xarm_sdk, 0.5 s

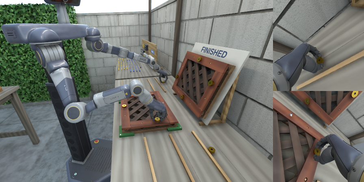R 595 -126 69, 0 0 -100, 94 35 0, 23, tips 15 26 125, 25 63 126, 6 65 126, -10 40 66, -22 39 59. L 593 576 17, 0 0 -100, -94 -34 0, 22, tips 16 -28 124, 24 -65 126, 7 -65 125, -10 -43 56, -22 -42 51. Base. Camera 638 -739 536, -22 87 -43, 97 23 -4
right.set_servo_cartesian([595.5, -126.3, 69.4, 180.0, 0.0, 110.5])
right.set_gripper_position(207)
right.move_thumb(14.9, 25.8, 124.5)
right.move_index(24.5, 63.3, 125.7)
right.move_middle(5.9, 65.0, 126.0)
right.move_ring(-9.7, 39.7, 65.5)
right.move_little(-21.5, 39.4, 59.5)
left.set_servo_cartesian([592.7, 575.8, 17.3, -179.9, 0.0, -69.9])
left.set_gripper_position(199)
left.move_thumb(15.6, -27.6, 124.1)
left.move_index(23.6, -65.1, 125.6)
left.move_middle(6.6, -65.2, 124.9)
left.move_ring(-10.3, -42.9, 56.2)
left.move_little(-21.7, -41.6, 51.4)
base.move(0.0, 0.0, 0.0)

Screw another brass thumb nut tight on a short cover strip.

right.set_servo_cartesian([594.5, -128.1, 69.2, 180.0, -0.2, 77.1])
right.set_gripper_position(44)
right.move_thumb(19.2, 55.6, 113.7)
right.move_index(21.8, 48.8, 120.5)
right.move_middle(5.9, 48.4, 118.7)
right.move_ring(-9.6, 39.9, 60.1)
right.move_little(-20.5, 40.4, 55.1)
left.set_servo_cartesian([592.6, 576.0, 17.0, -179.9, 0.0, -69.9])
left.set_gripper_position(67)
left.move_thumb(16.3, -36.6, 122.2)
left.move_index(22.6, -58.8, 124.2)
left.move_middle(6.6, -63.1, 124.5)
left.move_ring(-10.4, -43.1, 55.9)
left.move_little(-21.3, -41.0, 51.7)
